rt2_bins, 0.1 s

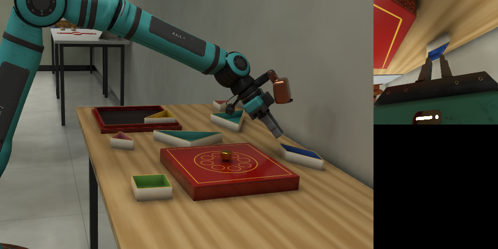R 703 -557 78, 22 -63 -75, 95 32 0, 20. Camera -533 -1137 458, 78 57 -27, 60 -80 4

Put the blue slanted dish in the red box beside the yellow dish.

0 126 117 126 128 129 112 208
